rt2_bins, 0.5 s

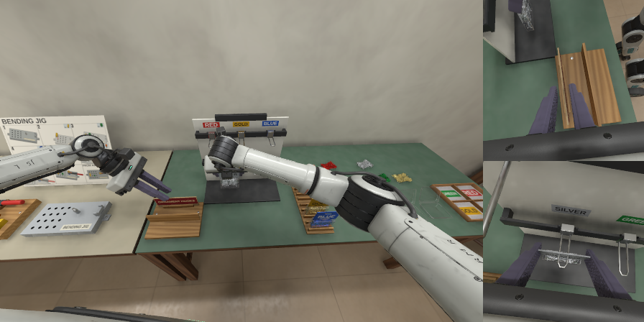R 558 106 882, 49 9 -87, 17 -99 0, 80. L 448 322 863, 8 -51 -86, -99 -16 0, 22. Base. Head 7 45. Camera 151 10 1358, 71 8 -70, 12 -99 0

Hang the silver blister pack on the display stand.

0 134 129 127 128 128 128 82 128 128 128 128 128 128 212 128 128 128 128 128
